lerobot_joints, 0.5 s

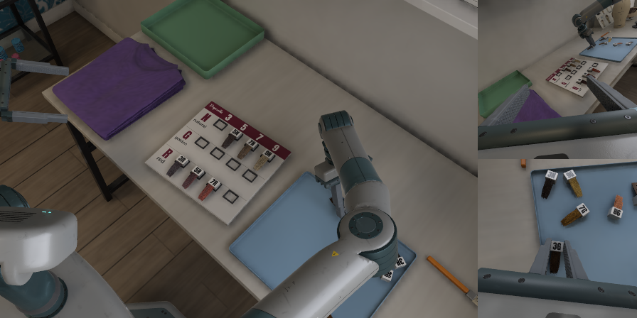R joints 96 15 -113 65 -87 100 157, 698 -222 31, -16 -45 -88, -94 34 0, 27. L joints -17 47 72 132 -66 85 -26, 371 458 258, 74 -58 -34, -65 -75 -14, 128. Torso joints 563. Base. Camera 100 -334 1103, 42 34 -84, 66 -75 2
{"right_j1.pos": 95.8, "right_j2.pos": 15.1, "right_j3.pos": -112.7, "right_j4.pos": 65.2, "right_j5.pos": -86.9, "right_j6.pos": 99.8, "right_j7.pos": 157.2, "right_grip.pos": 21, "left_j1.pos": -17.2, "left_j2.pos": 47.5, "left_j3.pos": 72.3, "left_j4.pos": 131.6, "left_j5.pos": -66.5, "left_j6.pos": 84.9, "left_j7.pos": -26.3, "left_grip.pos": 100, "t1.pos": 562.7, "forward.pos": 0.0, "left.pos": 0.0, "turn_left.pos": 0.0}

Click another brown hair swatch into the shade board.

{"right_j1.pos": 97.7, "right_j2.pos": 15.3, "right_j3.pos": -112.0, "right_j4.pos": 66.3, "right_j5.pos": -86.2, "right_j6.pos": 101.3, "right_j7.pos": 156.6, "right_grip.pos": 0, "left_j1.pos": -17.2, "left_j2.pos": 47.4, "left_j3.pos": 72.3, "left_j4.pos": 131.7, "left_j5.pos": -66.4, "left_j6.pos": 85.0, "left_j7.pos": -26.4, "left_grip.pos": 100, "t1.pos": 562.7, "forward.pos": 0.0, "left.pos": 0.0, "turn_left.pos": 0.0}
